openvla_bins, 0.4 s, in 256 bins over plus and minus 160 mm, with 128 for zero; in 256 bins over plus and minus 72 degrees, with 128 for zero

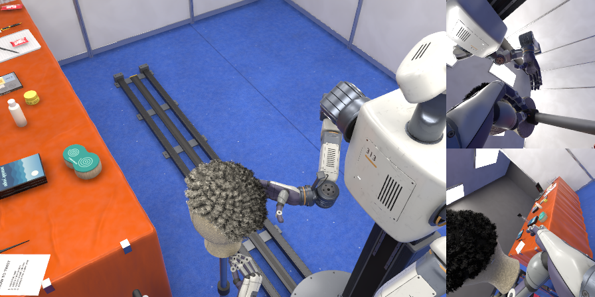R 103 170 1308, -76 49 -43, -65 -56 51, 96, tips 15 -37 106, 21 130 107, 4 130 108, -13 131 105, -30 123 86. L 36 328 1267, -51 -64 58, -70 70 15, 1, tips 12 -38 124, 22 -51 124, 4 -56 125, -13 -50 122, -28 -51 109. Base. Camera 2113, -1 -67 -74

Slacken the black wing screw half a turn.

128 128 128 128 128 128 255 128 128 128 128 128 128 128 128 128 128 128 128 128 128 128 128 128 128 168 176 84 0 129 128 128 128 126 130 128 127 129 128 127 128 128 128 128 128 128 128
